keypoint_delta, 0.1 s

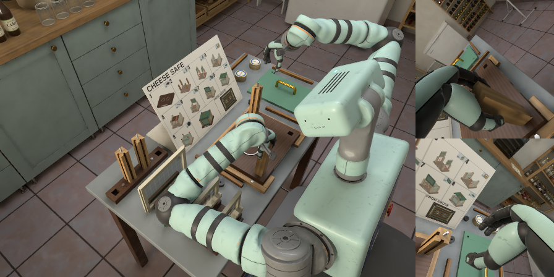R 225 640 895, 0 100 -1, -46 0 89, 41, tips 13 13 104, 20 66 105, 5 66 105. L 180 767 607, 0 100 0, -62 0 -79, 42, tips 13 -12 104, 20 -66 105, 5 -66 105. Base. Camera 917, 0 76 65, 100 0 0

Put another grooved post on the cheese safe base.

R500500500502500496498500504t500499500i500501500m500500500 L500497500498499497503499504t500500500i500500500m500500500
